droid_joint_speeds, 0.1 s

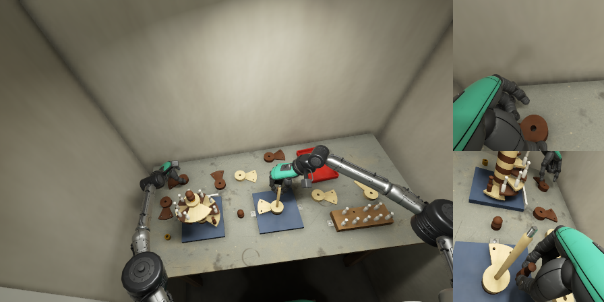R joints 84 32 -76 82 98 -63 -14, 540 -10 963, -19 8 -98, 47 88 -2, 3, tips 16 33 124, 16 57 126, 7 45 63, -10 43 56, -22 42 51. L joints 90 42 -101 40 114 -35 17, 723 386 906, 14 -40 -91, -94 -34 0, 40, tips 15 -9 125, 15 -85 126, 6 -43 74, -10 -40 66, -21 -39 60. Torso joints 259. Base. Camera 158 139 1741, 62 2 -79, -11 -99 -12

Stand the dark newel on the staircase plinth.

[-0.01, -0.51, -0.05, -0.39, -0.09, 0.05, -0.05, 1.00, 0.000, 0.000, 0.000, 0.000, 0.000, 0.000, 0.000, 0.000, 0.000, 0.000, 0.000, 0.000, 0.000, 0.000, 0.000, -0.01, 0.00, 0.00, 0.00, 0.00, 0.01, 0.00, 0.58, 0.000, 0.000, 0.000, 0.000, 0.000, 0.000, 0.000, 0.000, 0.000, 0.000, 0.000, 0.000, 0.000, 0.000, 0.000, 0.005, 0.000, 0.000, 0.00]
